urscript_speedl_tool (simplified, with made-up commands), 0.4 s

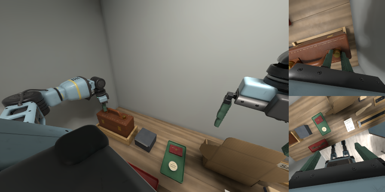R 244 190 147, 0 100 0, 78 0 -62, 110. L -297 449 567, -1 100 0, -58 0 81, 26. Base. Camera 659, 0 51 86, 100 0 0

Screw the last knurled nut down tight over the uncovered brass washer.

right: speedl(in_tool([0.000, 0.000, 0.000, 0.00, 0.00, 0.00]), a=5)
right: rq_move(0)
left: speedl(in_tool([0.000, 0.000, 0.000, 0.00, 0.00, 0.13]), a=5)
left: rq_move(255)
set_base([0.000, 0.000, 0.000])
